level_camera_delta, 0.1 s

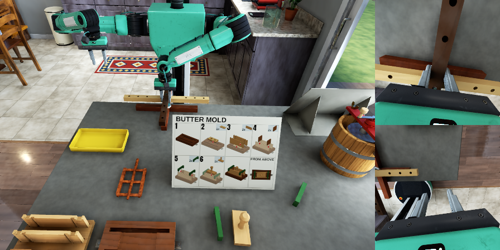R -439 503 1064, 0 100 0, -99 0 -15, 46. L -103 687 1003, -1 100 0, -100 -1 2, 30. Base. Camera 787, 1 65 76, 100 -2 0

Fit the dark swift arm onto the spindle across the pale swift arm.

R500500500 L501501501500501500490 B500500500
